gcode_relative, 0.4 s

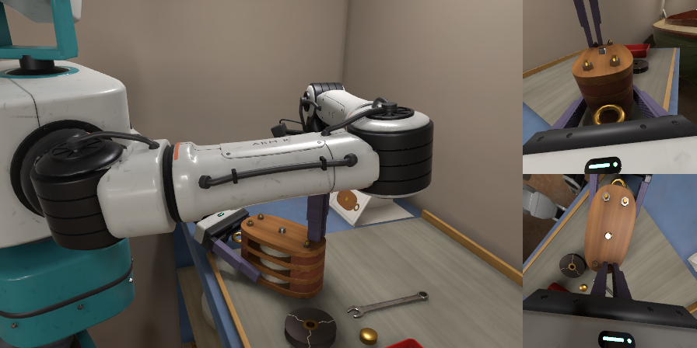R 481 -148 133, 0 0 -100, 95 32 0, 12. L 438 -59 34, 25 -92 -31, -97 -26 0, 98. Base. Camera -59 -652 552, 58 72 -38, 79 -62 1

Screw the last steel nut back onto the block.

T1 G91 G1 X0.0 Y0.0 Z0.0 A0.0 B0.0 C-50.1 S0.0
T2 G91 G1 X0.0 Y0.0 Z0.0 A0.0 B0.0 C0.0 S88.2
